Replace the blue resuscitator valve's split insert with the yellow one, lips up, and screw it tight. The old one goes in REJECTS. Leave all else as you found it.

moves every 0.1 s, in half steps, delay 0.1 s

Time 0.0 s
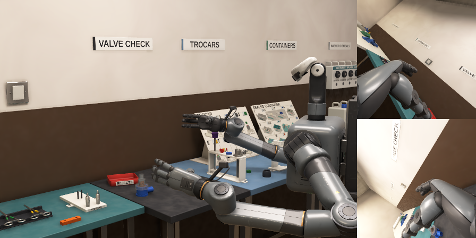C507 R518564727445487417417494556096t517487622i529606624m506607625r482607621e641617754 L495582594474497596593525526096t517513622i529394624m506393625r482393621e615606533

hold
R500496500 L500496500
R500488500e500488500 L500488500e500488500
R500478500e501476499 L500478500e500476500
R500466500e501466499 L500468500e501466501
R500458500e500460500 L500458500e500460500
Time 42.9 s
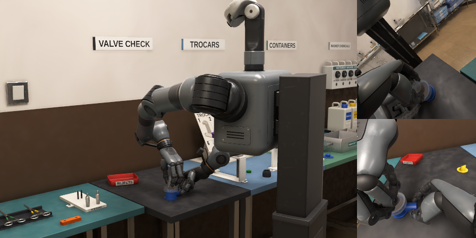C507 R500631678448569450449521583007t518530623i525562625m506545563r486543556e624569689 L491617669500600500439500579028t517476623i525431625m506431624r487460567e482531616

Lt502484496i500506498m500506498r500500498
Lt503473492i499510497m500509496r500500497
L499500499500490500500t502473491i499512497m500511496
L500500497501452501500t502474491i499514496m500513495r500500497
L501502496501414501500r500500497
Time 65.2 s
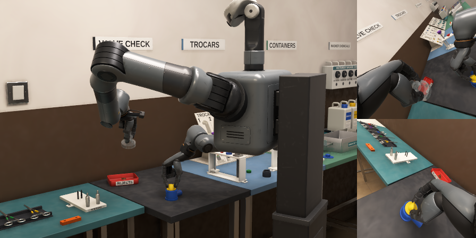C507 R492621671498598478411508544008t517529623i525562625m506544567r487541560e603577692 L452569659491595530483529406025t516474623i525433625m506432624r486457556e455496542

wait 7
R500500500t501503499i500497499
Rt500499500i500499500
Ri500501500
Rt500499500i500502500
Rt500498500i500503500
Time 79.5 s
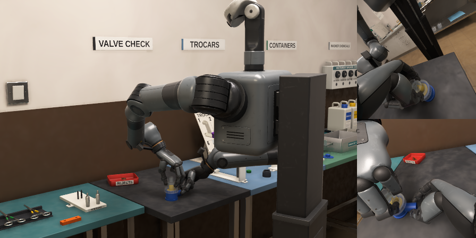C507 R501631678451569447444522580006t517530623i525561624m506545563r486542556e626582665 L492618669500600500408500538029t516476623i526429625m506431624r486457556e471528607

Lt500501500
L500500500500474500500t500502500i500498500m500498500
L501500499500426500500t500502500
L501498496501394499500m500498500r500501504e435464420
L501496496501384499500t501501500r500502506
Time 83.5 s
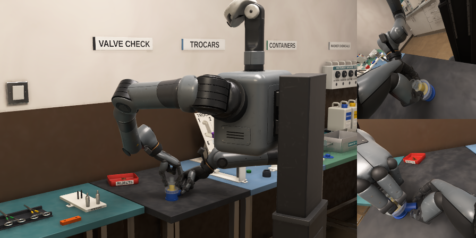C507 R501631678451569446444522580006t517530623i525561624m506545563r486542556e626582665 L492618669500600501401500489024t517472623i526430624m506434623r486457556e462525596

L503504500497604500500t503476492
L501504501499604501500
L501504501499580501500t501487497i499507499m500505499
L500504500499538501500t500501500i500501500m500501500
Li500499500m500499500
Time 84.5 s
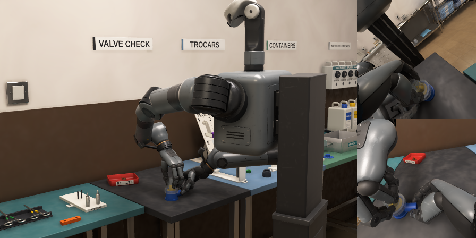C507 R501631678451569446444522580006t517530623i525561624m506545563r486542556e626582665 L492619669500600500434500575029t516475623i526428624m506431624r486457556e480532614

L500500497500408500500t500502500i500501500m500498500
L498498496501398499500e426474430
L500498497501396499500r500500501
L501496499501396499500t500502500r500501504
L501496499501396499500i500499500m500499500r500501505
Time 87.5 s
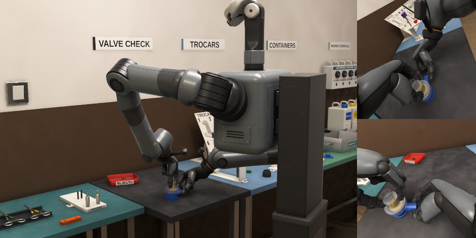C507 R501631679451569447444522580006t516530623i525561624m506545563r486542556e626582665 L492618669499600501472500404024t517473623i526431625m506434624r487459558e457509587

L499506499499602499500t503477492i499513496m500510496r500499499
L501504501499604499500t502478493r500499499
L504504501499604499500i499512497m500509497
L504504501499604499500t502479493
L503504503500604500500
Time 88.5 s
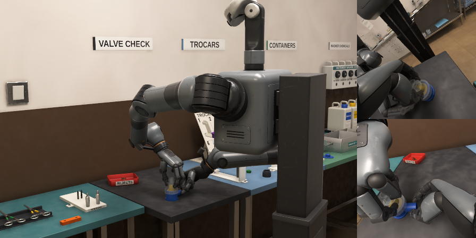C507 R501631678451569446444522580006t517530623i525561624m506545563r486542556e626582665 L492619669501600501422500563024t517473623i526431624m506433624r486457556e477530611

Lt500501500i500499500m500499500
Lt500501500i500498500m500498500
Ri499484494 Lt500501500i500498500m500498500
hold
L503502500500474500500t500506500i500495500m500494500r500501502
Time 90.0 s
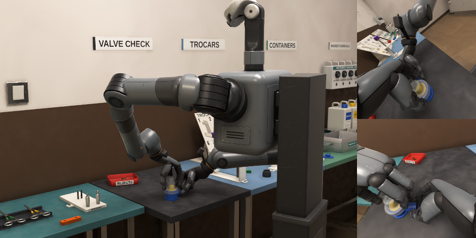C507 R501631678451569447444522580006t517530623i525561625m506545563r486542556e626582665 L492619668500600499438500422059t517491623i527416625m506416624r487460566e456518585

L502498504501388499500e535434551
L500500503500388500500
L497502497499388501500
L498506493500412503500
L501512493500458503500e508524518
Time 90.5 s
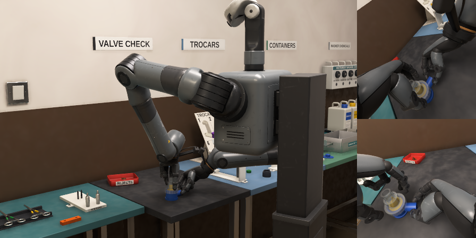C507 R501631679451569446444522580006t517530623i525561625m506545563r486542556e626582665 L492619669502600500539500408059t517491623i527416625m506416624r487460566e465504598

L500516497e494528500
L499516499
L500514500t500497500i500501500m500501500
L501510501t500492500i500503500m500503500r500500499
Lt500495500i500505500m500505500r500500501
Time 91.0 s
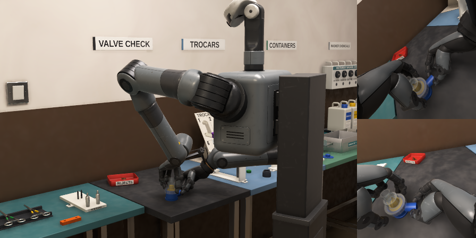C507 R501631679451569447444522580006t517530623i525561625m506545563r486542556e626582665 L492623668500600501555500416058t517491623i527416625m506416624r487460566e465509600

Lt500495500i500505500m500505500
L499500499t500499500i500501500m500501500r500500501
Lt501488499i500505500m500504500r500499498
Lt502477496i499510499m500509498r500500497
Lt502471494i499514498m500513497r500500497
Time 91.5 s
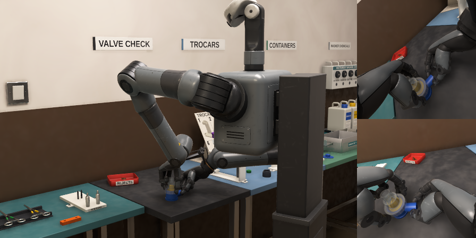C507 R501631679451569447444522580006t517530623i525561625m506545563r486542556e626582665 L492624668500600501555500416050t517486624i527419625m506419625r487460567e465510600

L500500500500498500500i499514498m500513497r500500497
Lt502472493i499516497m500515496r500500497
Li499516498r500500497
Lr500500497
Lt503471493m500515497r500500497
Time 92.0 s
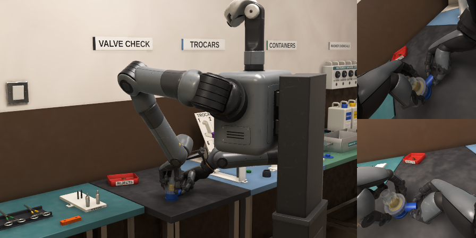C507 R501631679451569447444522580006t517530623i525561625m506545563r486542556e626582665 L492624668500600501555500417047t516483623i527420625m506419624r487460562e465510600

L499500501500528500500t503469491i499517497m500516496
L499502504500574500500t504468491i499518497m500517496r500499498e476496464
L499504501500606500500r500499498
L498504496500616500500
L497506492500604500500
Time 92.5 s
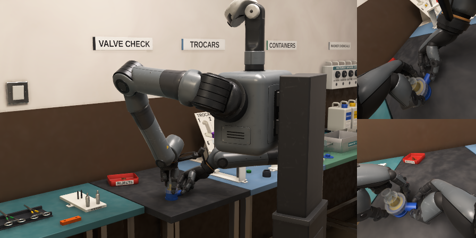C507 R501631679451569447444522580006t517530623i525561625m506545563r486542556e626582665 L492624669500600500511500401047t516484623i527420625m506420624r487459558e461510593

L495506493500582500500t504467491m500516496r500499499
L498504496499566499500
L501504496499562499500
L501504496499548499500
Rt502520494i499486495 L504504496499524499500
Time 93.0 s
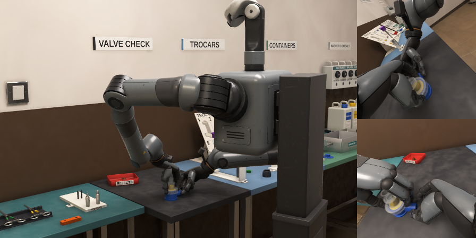C507 R501631678451569446444522580007t518529624i525560624m506545563r486542556e626582665 L491624668500600501440500420047t518483623i527420625m506420624r487458556e456521585

L504504496
hold
hold
Lt500468491r500499500
hold
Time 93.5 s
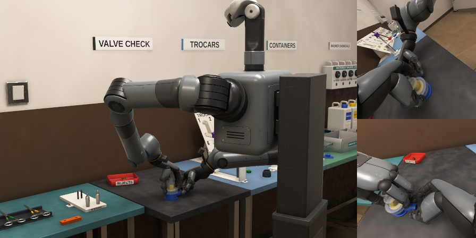C507 R501631678451569446444522580008t517528624i525559624m506545563r486542556e626582665 L491624668500600501432500426047t518483623i527420625m506420624r486458556e456523585

hold
L504504496500526500500
L504504496500544500500
L503504497499532499500
Ri499490496
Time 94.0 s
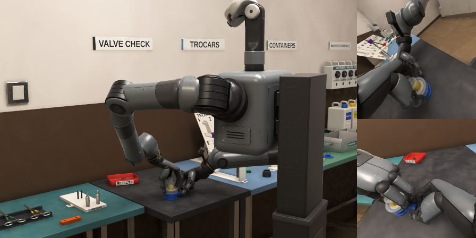C507 R501631678451569446444522580009t518526624i524557624m506545563r486542556e626582665 L491624669500600501421501439047t518483623i527420625m506420624r486457556e456524586

hold
hold
hold
L500500500500500500500
hold
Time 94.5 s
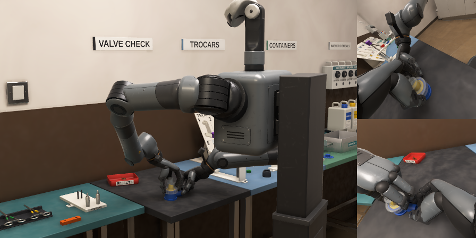C507 R501631678451569446444522580009t518525624i524557623m506545563r486542556e626582665 L491624669500600501420501440047t518483623i527420625m506420624r486457556e457525587

Rt500523493i499491497
hold
L500500500500500500500
Lt499468491
Rt501523492
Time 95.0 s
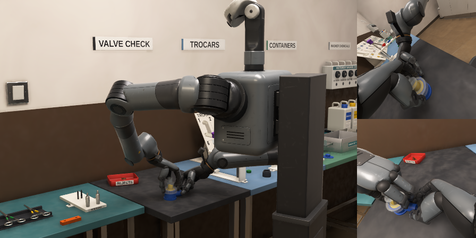C507 R501631678451569447444522580008t517527624i525559624m506545563r486542556e626583665 L490624669499600501421500438047t518483623i527420625m506420624r486457556e457525587

hold
hold
Lt500483497i500509499m500509498
Lt501500500i500501500m500501500
Lt500501500i500499500m500499500
Rt500521493i499488495 Lt499501500i500499500m500499500
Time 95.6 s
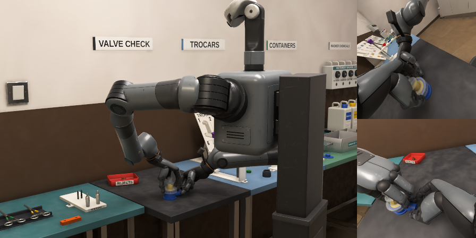C507 R501631678451569447444522580008t517528624i525560624m506545563r486542556e626583665 L490624669499600502421500438049t518484623i527419625m506419624r486457556e457525587

Lt498501500i500499500m500498500
Rt503518494i499485494 Lt499503500i500499500m500497500
Lt500507500i500497500m500495500r500502504
Lt500505500m500498500r500503506
Lm500501500r500503507
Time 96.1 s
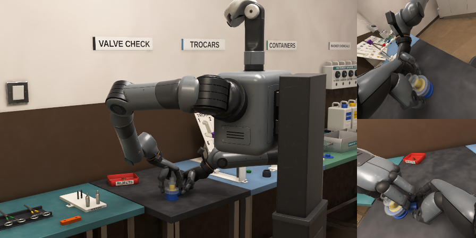C507 R501631678451569446444522580006t515531623i525561625m506545563r486542556e626582665 L490624669500600501421501439057t517488624i527413625m506416625r486457557e457525587

Lm500501500r500501506
Rt502509498i499492498 L503492497499504499500t500506500i501494500m500495500r500500504
Rt500499500i500499500 L508478494499508499500i501493500
Ri500501500 L507454495i500495500m500495500r500500501
Rt500498500i500501500 L504432498i500501500m500498500r500500501
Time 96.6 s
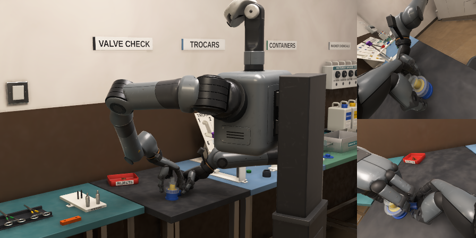C507 R501631679451569447444522580007t515531623i525562625m506545563r486542556e626582665 L491621668500600501419501441069t517495624i528407625m506412625r487460566e456523587

R503492503t500499500i500502500 L498420487503492500500i500504500
R507478507t500498500i500502500 L494420468511478499500
R516460512t501491500i501509499m500499504r500499504 L490430445518462498500
R526438516t501486501i501514500m500498507r500498506 L487446428524450497500i500501500
R541422521t502482501i502517500m500499508r500498507 L486460420527446497500
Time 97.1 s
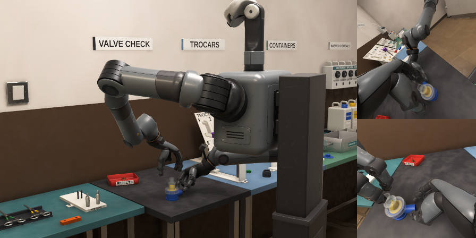C507 R503627681451569447444522580013t515526623i525566625m506545564r487542557e628580667 L490602662500600509429506430071t517497624i528409625m506410625r487460567e452507571

R559414521t501482500i501517500m500500507r500499506 L488464418530444497500
R556424516i501512500r500500504 L491470432524452497500
R537448510m500500503r500500503 L495480455515468498500
R524470509e525446526 L496488472510480498500
R517478508e521410563 L495492482507486498500
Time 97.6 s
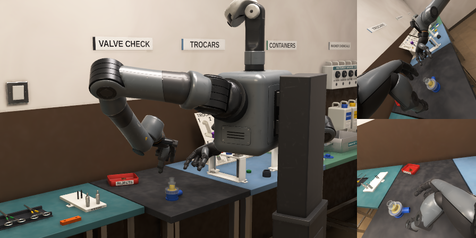C507 R515607685451569447444522580045t516504623i527588625m506544574r487540566e641565671 L487592644493595530467526409070t517497624i528410625m506410625r487460567e453508537

Re511426556 L497496492503492500500
hold
hold
R501498499
hold
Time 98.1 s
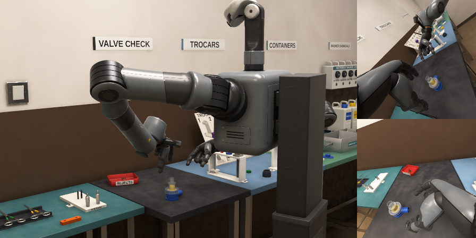C507 R518604686451569447444522580046t516504623i527589625m506544574r487540567e644553680 L486590642491594532473529408070t517497624i528410625m506410625r487460567e454508533

hold
hold
L500500500
hold
hold
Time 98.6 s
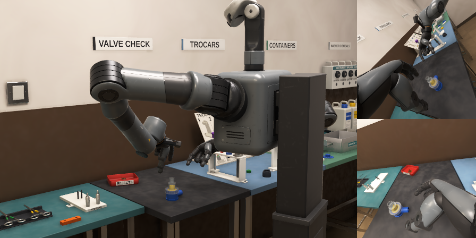C507 R518604686451569447444522580046t516504623i527589625m506544574r487540567e644552680 L486590642491594532473529408070t517497624i528410625m506410625r487460567e454508533

hold
hold
hold
hold
hold
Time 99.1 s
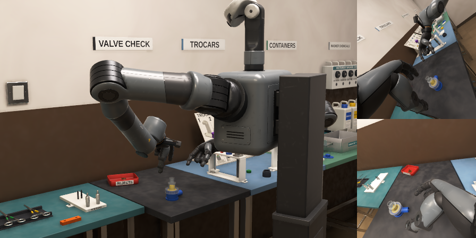C507 R518604686451569447444522580046t516504623i527589625m506544574r487540567e644552680 L486590641491594532473529408070t517497624i528410625m506410625r487460567e454508533

done
